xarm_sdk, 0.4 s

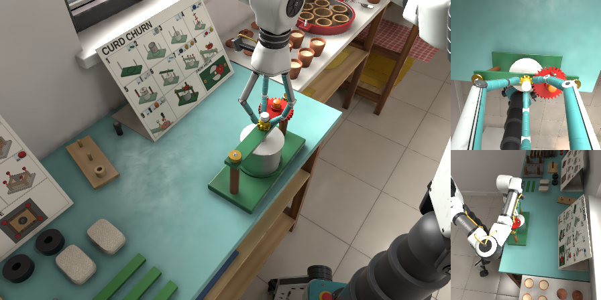R 359 -260 991, 1 1 -100, -82 -58 -1, 31, tips 0 -22 199, 19 11 199, -19 11 200. Base. Camera 370 333 1556, 9 -64 -76, -99 -14 0
arm.set_servo_cartesian([358.9, -260.3, 990.6, -179.6, 0.1, -54.7])
arm.set_gripper_position(152)
arm.move_thumb(0.0, -21.9, 199.4)
arm.move_index(19.1, 10.7, 198.9)
arm.move_middle(-19.3, 11.4, 199.6)
base.move(0.0, 0.0, 0.0)

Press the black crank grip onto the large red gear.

arm.set_servo_cartesian([358.4, -260.3, 1027.4, -179.6, 0.1, -54.7])
arm.move_thumb(0.0, -22.1, 199.6)
arm.move_index(18.8, 10.1, 198.9)
arm.move_middle(-19.8, 11.4, 199.6)
base.move(-0.1, -0.2, 0.0)
